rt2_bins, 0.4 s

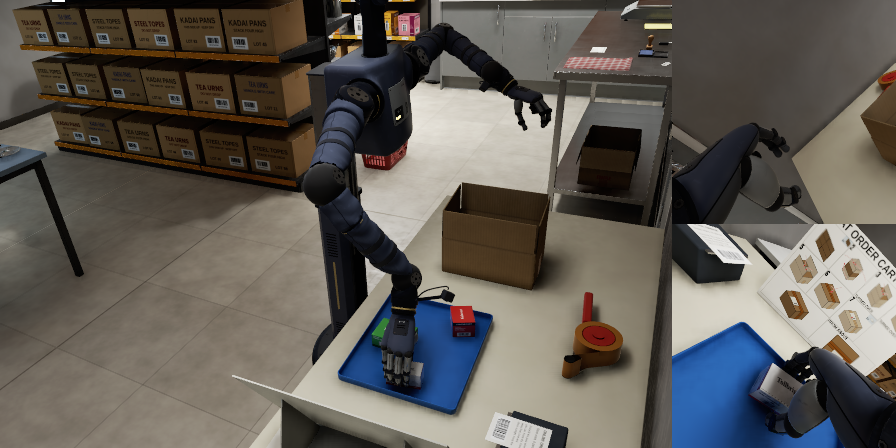R 345 -574 798, 0 0 -100, 18 -98 0, 59, tips 15 10 124, 21 85 126, 4 84 125, -13 86 122, -27 84 111. L 460 302 1112, 33 -9 -94, -91 24 -34, 50, tips 15 -14 125, 24 -79 125, 6 -79 125, -10 -40 66, -21 -39 60. Base. Camera 723 -1507 1786, -43 76 -49, 89 45 -9

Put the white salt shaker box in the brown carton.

0 128 127 129 128 128 128 92 128 128 128 128 128 128 128 128 128 128 128 128 128 128 128 128 128 128 128 128 128 121 128 128 128 128 128 128 128 128 128 128 128 128 128 128 128 128 128 128
